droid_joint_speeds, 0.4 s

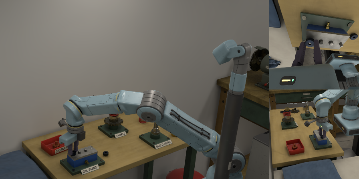R joints -64 50 -37 69 7 82 164, 495 455 84, 0 1 -100, 34 -94 -1, 23. Torso joints 449. Base. Camera -824 1228 1029, 71 -58 -40, -61 -79 6

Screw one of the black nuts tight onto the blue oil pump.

[0.00, 0.00, 0.00, 0.00, 0.00, 0.00, 0.00, 0.47, 0.000, 0.000, 0.000, 0.000]
